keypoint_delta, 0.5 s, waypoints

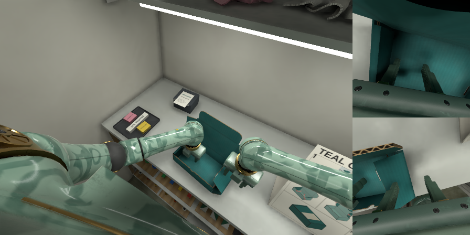R 219 600 207, 0 100 2, 73 1 -68, 57. L 73 686 343, 6 100 6, 75 0 -66, 48. Base. Camera 1552, 0 76 65, 100 0 0

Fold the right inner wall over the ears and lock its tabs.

R470542470521441620534490607 L498510500500500501507501495 B500500500
